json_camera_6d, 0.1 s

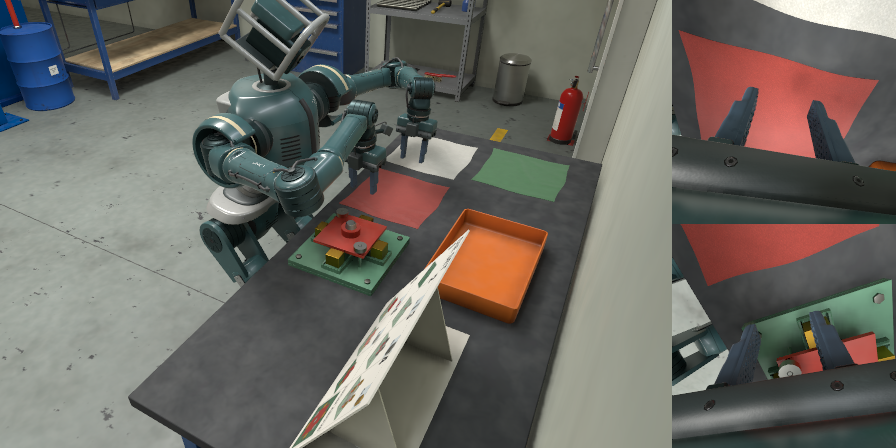R 73 -101 1327, 5 77 64, 82 34 -47, 50. L 234 -207 1543, -5 87 50, 86 29 -41, 50. Base. Camera 819, -1 -81 -58
{"right": {"position": [0.073, -0.101, 1.327], "rotation": [0.577, -0.547, 0.607, 0.815, 0.337, -0.471], "gripper": 0.050}, "left": {"position": [0.234, -0.207, 1.543], "rotation": [0.502, -0.409, 0.762, 0.863, 0.290, -0.413], "gripper": 0.050}, "base": [0.000, 0.000, 0.000]}

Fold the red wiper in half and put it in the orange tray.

{"right": {"position": [0.099, -0.101, 1.361], "rotation": [0.538, -0.586, 0.606, 0.839, 0.307, -0.448], "gripper": 0.050}, "left": {"position": [0.235, -0.190, 1.552], "rotation": [0.502, -0.402, 0.766, 0.863, 0.290, -0.414], "gripper": 0.050}, "base": [0.000, 0.000, 0.000]}
